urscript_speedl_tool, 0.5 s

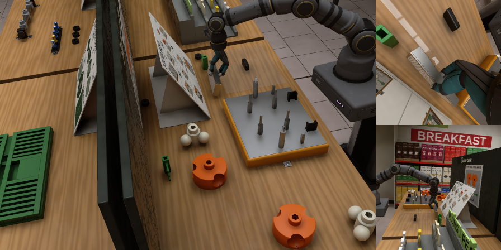R 30 889 1279, -58 77 -26, 79 61 5, 0, tips 13 34 104, 17 46 104, 3 46 104. Base. Camera 949, -5 67 74, 100 8 0

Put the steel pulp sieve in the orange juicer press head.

speedl(in_tool([-0.053, 0.128, -0.160, -0.21, -0.55, -0.69]), a=5)
rq_move(255)
set_thumb([0.000, 0.000, 0.000])
set_index([0.000, 0.000, 0.000])
set_middle([0.000, 0.000, 0.000])
set_base([0.000, 0.000, 0.000])
